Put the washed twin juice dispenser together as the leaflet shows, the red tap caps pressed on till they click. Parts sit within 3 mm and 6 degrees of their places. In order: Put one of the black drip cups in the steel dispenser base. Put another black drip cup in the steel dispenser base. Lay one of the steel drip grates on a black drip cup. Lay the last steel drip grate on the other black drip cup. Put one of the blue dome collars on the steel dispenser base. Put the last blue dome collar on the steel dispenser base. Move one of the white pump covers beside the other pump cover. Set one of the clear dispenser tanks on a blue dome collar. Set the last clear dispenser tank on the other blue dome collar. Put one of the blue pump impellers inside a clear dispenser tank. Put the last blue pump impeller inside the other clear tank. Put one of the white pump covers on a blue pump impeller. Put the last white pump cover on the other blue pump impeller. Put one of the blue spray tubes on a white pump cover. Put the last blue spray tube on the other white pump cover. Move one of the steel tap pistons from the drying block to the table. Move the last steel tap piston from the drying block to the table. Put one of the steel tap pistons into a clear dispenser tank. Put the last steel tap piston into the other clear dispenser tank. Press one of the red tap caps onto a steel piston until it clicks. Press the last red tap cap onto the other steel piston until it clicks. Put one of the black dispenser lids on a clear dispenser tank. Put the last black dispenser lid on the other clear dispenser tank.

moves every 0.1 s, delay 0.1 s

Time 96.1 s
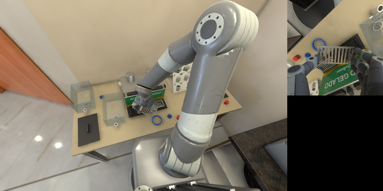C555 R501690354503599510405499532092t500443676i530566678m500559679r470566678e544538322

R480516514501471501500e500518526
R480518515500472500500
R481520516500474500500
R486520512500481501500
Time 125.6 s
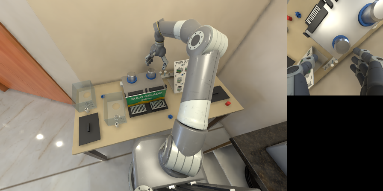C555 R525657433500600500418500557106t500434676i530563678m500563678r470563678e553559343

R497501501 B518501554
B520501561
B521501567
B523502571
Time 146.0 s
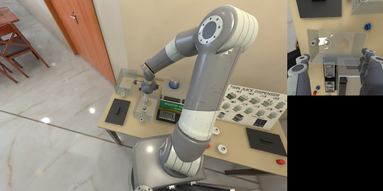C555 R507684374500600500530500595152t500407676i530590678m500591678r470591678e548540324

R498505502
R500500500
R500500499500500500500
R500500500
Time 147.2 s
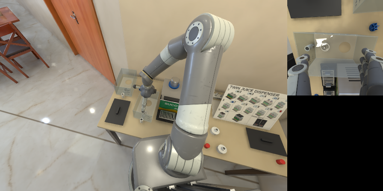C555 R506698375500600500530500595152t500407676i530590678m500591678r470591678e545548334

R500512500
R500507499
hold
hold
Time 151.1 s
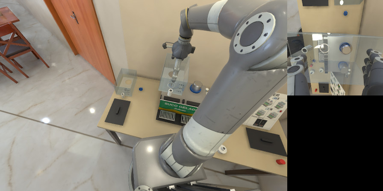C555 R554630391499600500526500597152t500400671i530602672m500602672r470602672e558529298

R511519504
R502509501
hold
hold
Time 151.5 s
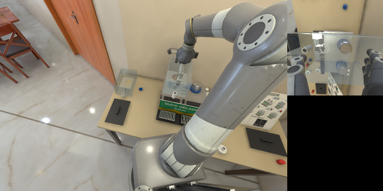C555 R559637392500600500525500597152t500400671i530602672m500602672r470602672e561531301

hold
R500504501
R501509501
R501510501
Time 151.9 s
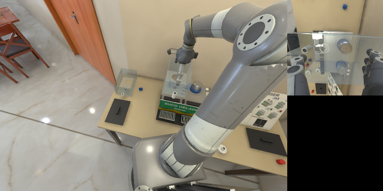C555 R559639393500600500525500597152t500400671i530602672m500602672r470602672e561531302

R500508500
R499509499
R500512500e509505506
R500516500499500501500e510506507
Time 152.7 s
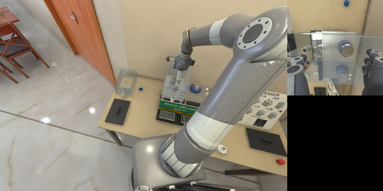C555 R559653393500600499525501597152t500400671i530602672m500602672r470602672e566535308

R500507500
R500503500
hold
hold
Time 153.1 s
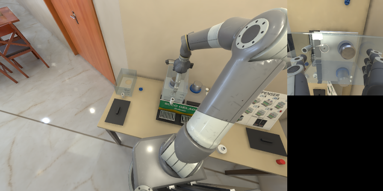C555 R559656393500600499525501597152t500400671i530602672m500602672r470602672e567536309

Rt500505503i500484506m500484506r500484506
Rt500514507i500485507m500486507r500486507
Rt500525510i500482508m500482508r500482508
R500501500t500532510i500483506m500483506r500483506
R500501500t500528506i500486504m500486504r500486504
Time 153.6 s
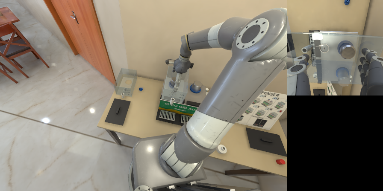C555 R559656393500600499525501597147t500416678i530586679m500586680r470586679e567536309

Rt500492497i500504498m500504498r500504498
Rt500495499i500502499m500503499r500503499
Rt500482495i500508497m500507497r500507497
Rt500490496i500504498m500503498r500503498
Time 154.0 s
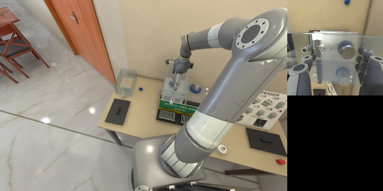C555 R559656393500600499525501597137t500422680i530582680m500582680r470582680e567536309

hold
hold
R499490501t500494499i500504500m500504500r500504500
R497479502t500494500i500505500m500505500r500505500
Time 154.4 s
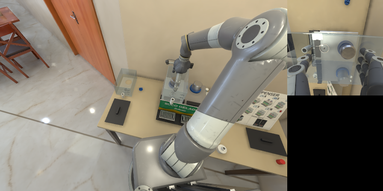C555 R559656393500600499525501597149t500413676i530586678m500585678r470585678e566536308

R489470505t500495500m500504500
R479466509
R468471514500499500500
R459481518e492503512
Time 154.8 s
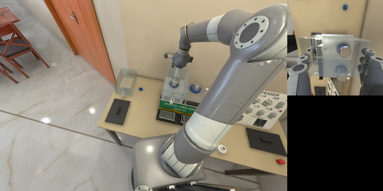C555 R552642396500600500525500597152t500407676i530591678m500591678r470590678e560533307

R454491520500499500500e494508520
R453499521
R453504521500499500500
R453507521
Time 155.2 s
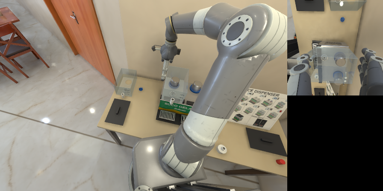C555 R532639405500600499524501597152t500407676i530591678m500590678r470590678e556538318

R455511520501499500500
R455514520
R455516520501499500500
R456517520e484522529
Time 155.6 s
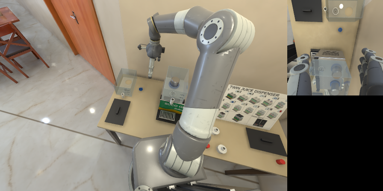C555 R511644414500600499522501597152t500407676i530591678m500590678r470590678e548545331

R457519519501499501500
R458521519
R458522518501499500500
R458524518
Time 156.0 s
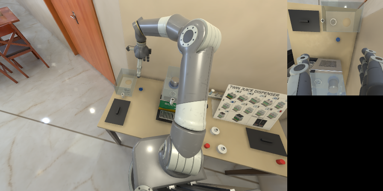C555 R491653423500600499521501598152t500407676i530591678m500590678r470590678e538557343

R459526518501499500500
R461528518501499501500
R463530517501499501500
R465532516
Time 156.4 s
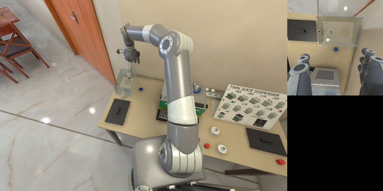C555 R473665430500600499520501598152t500407676i530591678m500590678r470590678e524572353

R468535515501499500500
R474537512
R484531508e489528507
R494522505
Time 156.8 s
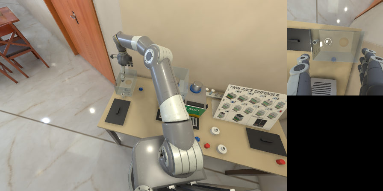C555 R460681436501600499519501598152t500407676i530591678m500590678r470590678e513588358

R499510502
R500503500501500501500
hold
R501499501
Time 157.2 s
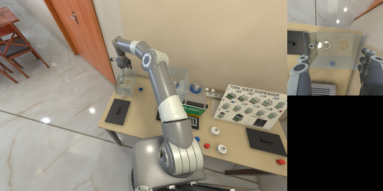C555 R459686437500600500519500598152t500407676i530591678m500590678r470590678e514590358

hold
R500501500
R500508500
R500517500
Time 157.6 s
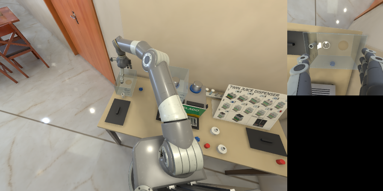C555 R459686437500600500519500598152t500407676i530591678m500590678r470590678e513591359

R500522500
R500523500
R500521500
R500519500
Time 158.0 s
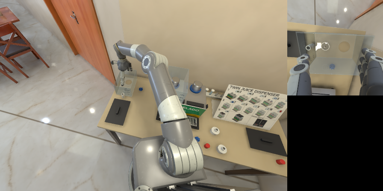C555 R459696437500600500519500598152t500407676i530591678m500590678r470590678e512596360

R500515500
R500510500
R500505500
hold
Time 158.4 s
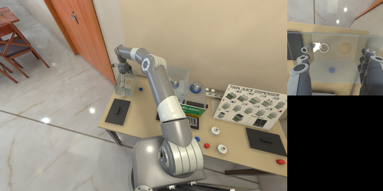C555 R459702437500600500519500598152t500407676i530591678m500590678r470590678e512599360

hold
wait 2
Rt500486491i500514493m500514493r500514493
Rt500485491
Rt500485490i500514493m500514493r500514493
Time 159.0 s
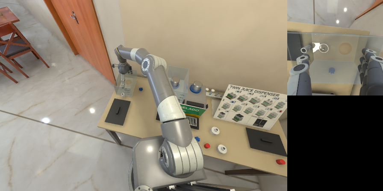C555 R459702437500600500519500598152t500401673i530597675m500597675r470597675e512599360

Rt500488491i500514492m500513492r500512493
Rt500484488m500514492r500514492
Ri500513492m500513492r500513492
Rt500481487i500513491m500513491r500513491
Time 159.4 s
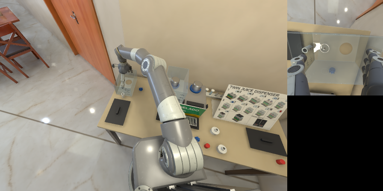C555 R459702437499600499519501598152t500401671i530603673m500603673r470603673e512600361

Rt500478485i500513491m500513491r500513491
hold
hold
R500490500501500500500
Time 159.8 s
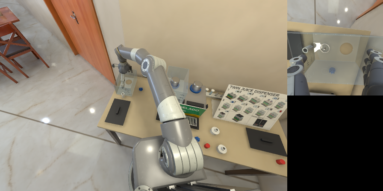C555 R459702437499600499519502598152t500401670i530603672m500603672r470603672e512600360

R501477500500500500500
R504461500
R506451498
R509447496e513467493
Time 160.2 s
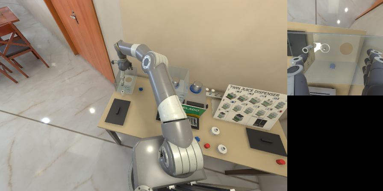C555 R461687436499600499519501598152t500402670i530603672m500603672r470603672e514590358

R513447495
R517449494
R520450492
R523452490
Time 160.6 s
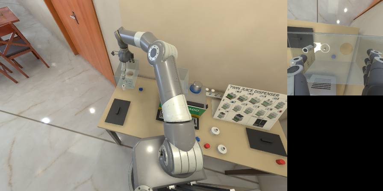C555 R468665433499600499519501598152t500402670i530603672m500603672r470603672e521575354

R526453490500501500500
R529455489
R531457487e522472482
R533460487e522475482
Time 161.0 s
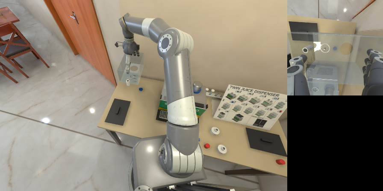C555 R480645429499600500520500598152t500402670i530603672m500603672r470603672e531560345

R535461487e520475480
R537463486499501500500e519475478
R538465484e519477476
R539467484e518478475
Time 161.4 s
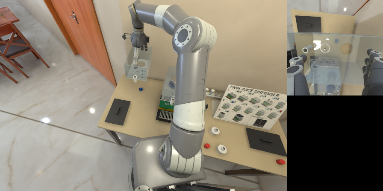C555 R496629422499600500520501598152t500402670i530603672m500603672r470603672e541548335

R541469484500501499500e517479474
R543471484
R543473483
R543475483499501500500
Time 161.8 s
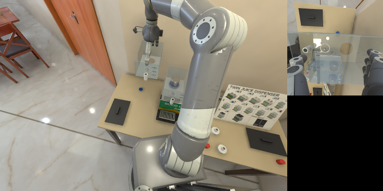C555 R515617415500600500521500598152t500402670i530603672m500603672r470603672e548539322

R545477482
R546479482
R547481481
R548483481
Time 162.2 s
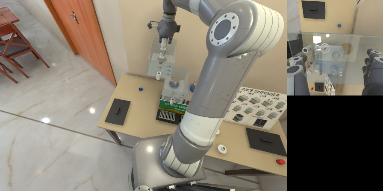C555 R535608407499600500521500598152t500402670i530603672m500603672r470603672e552532310

R548486481500502500500
R548489481
R548493481499501499500e508495483
R549496481
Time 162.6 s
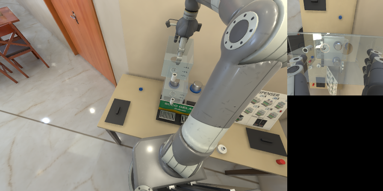C555 R557603399499600500523500597152t500402670i530603672m500603672r470603672e555529300

R550500481
R548504481500501500500
R547510481
R545517482500501499500
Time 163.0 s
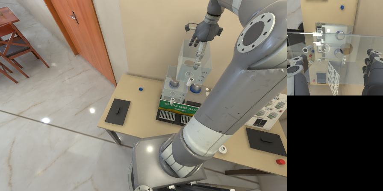C555 R579606390499600501524500597152t500402670i530603672m500603672r470603672e557527294

R542523483
R537531485
R530538488500501500500
R522543491e517506503
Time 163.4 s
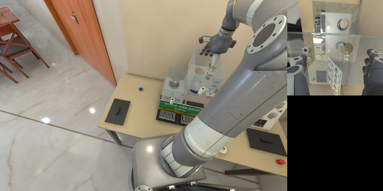C555 R596620384499600501524500597152t500402670i530603672m500603672r470603672e562529293

R514543494e517507505
R507534497
R501522499
R499510500
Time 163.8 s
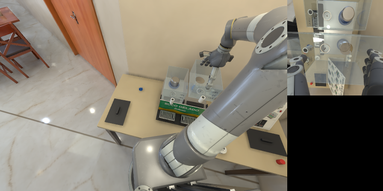C555 R600636382499600500525500597152t500402670i530603672m500603672r470603672e568531295

hold
hold
hold
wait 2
R500504499499500500500
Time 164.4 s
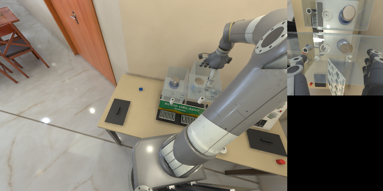C555 R600637382500600501525500597152t500402670i530603672m500603672r470603672e568531296

R500509499498500500500
R500510500498500500500
R500509500
R500510500
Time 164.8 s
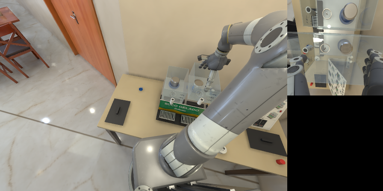C555 R600641382500600498525502597152t500402670i530603672m500603672r470603672e570533298

R500512500
R499515500
R499518500
R500519499
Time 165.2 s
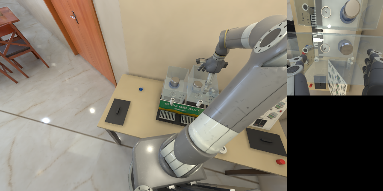C555 R600648382500600498525502597152t500402670i530603672m500603672r470603672e572535300

R500518499
R500513500
R500507500
R500502500
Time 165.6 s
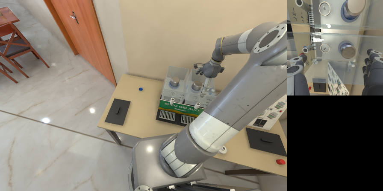C555 R600656382500600498525502597152t500402670i530603672m500603672r470603672e574536302

hold
hold
Rt500509506i500486507m500486507r500486507
Rt500518509i500482508m500482508r500482508
R499499499t500528511i500478509m500478509r500478509
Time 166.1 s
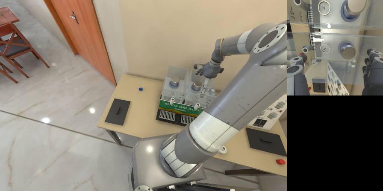C555 R600656382500600498525502597152t500402672i530599674m500599674r470599674e574536302

R499501499t500532509i500482506m500482506r500481506
Rt500497498i500499499m500499499r500499499
Rt500493499i500503499m500503499r500503499
R500500500t500502500i500498500m500498500r500499500
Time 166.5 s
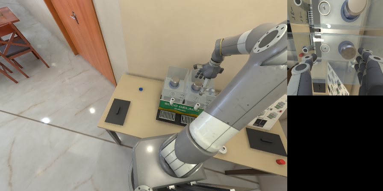C555 R600656382500600498525502597135t500423680i530582680m500582680r470582680e574536302

Rt500496498i500502499m500502499r500502499
Rt500505500i500497500m500497500r500497500
Rt500489496i500504498m500504498r500504498
hold
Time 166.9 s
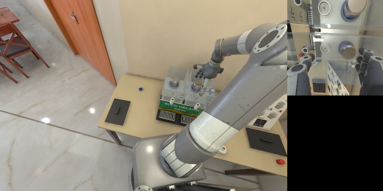C555 R600656382500600498525502597137t500422679i530582680m500582680r470582680e574536302

hold
R497490501t500507498i500494499m500494499r500494499
R493479503t500512499i500489499m500489499r500489499
R483471507501501500500t500511499i500489499m500489499r500489499e488492493
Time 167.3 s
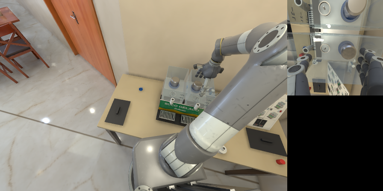C555 R599653382500600498525502597138t500419676i530580679m500580678r470580678e572535301

R472469511501502500500t500507500i500489500m500489500r500489500e485492494
R464470515500502500500t500505500i500488500m500488500r500487500e483493499
R458474518500502500500t500505500i500487500m500487500r500487500
R455479520501502500500t500506500i500488500m500488500r500488500
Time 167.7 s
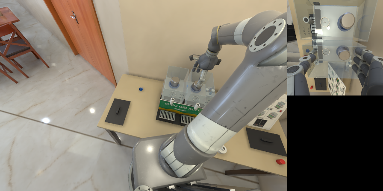C555 R586640388500600500527500596114t500428676i530565678m500565678r470565678e565531300

R454484520501502500500t500508499i500488500m500488500r500487500
R453487520500502500500t500509499i500488500m500488500r500487500
R452491521500502500500t500510500i500488500m500488500r500488500
R451496521501503500500t500510500i500488500m500488500r500488500
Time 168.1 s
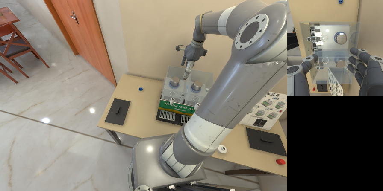C555 R565633397501600500531500595091t500436676i530550678m500550678r470549678e558531305

R451499521501503500500t500511500i500489500m500489500r500495500
R452502521501502500500t500511500i500495500m500495500r500495500e494508519
R452507521502502500500t500512500i500496500m500496500r500496500e495509521
R453512521502502500500t500512500
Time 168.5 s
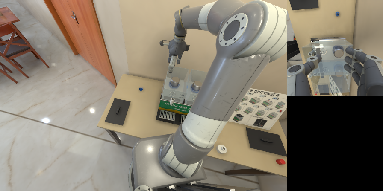C555 R543633406501600501535498594068t500448676i530540678m500540678r470541678e555535313

R454516520501502500500t500502500r500499500
R456521519501502500500t500508499i500494499m500494499r500494499
R458525518502502500500t500501500i500499500m500499500r500499500
R461530517502502500500t500511498i500496499m500496499r500495499
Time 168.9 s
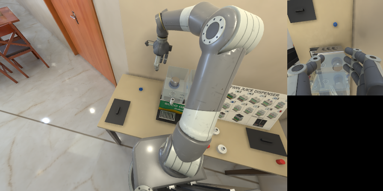C555 R522641415502600502538497593056t500457676i530536678m500536678r470537678e549542326

R463534516t500503500i500503500m500502500r500502500
R468539514501501500500
R471542513501502501500i500503501m500503501r500502501
R476545511e491525524
